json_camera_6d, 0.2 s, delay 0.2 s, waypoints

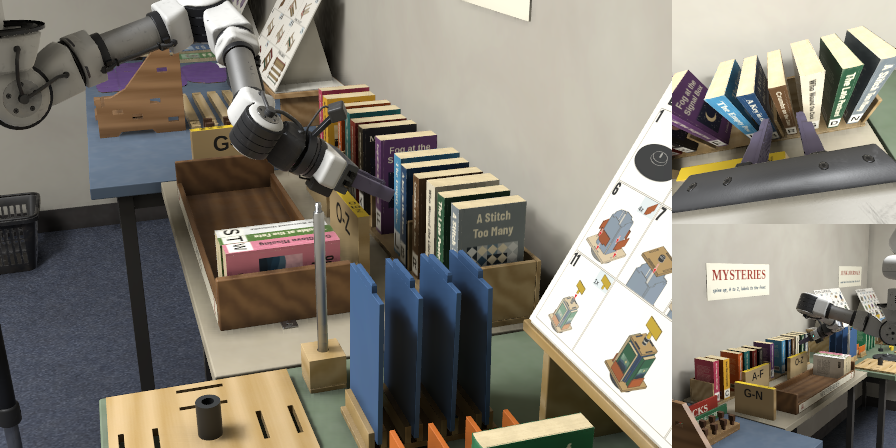R 71 -56 1405, 84 36 40, 28 35 -90, 35. Base. Camera 630, -2 -93 -37
{"arm": {"position": [0.071, -0.056, 1.405], "rotation": [0.463, -0.865, -0.192, 0.277, 0.347, -0.896], "gripper": 0.035}, "base": [0.000, 0.000, 0.000]}

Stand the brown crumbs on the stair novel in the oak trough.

{"arm": {"position": [0.106, -0.042, 1.423], "rotation": [0.468, -0.863, -0.192, 0.277, 0.349, -0.895], "gripper": 0.035}, "base": [0.000, 0.001, 0.001]}
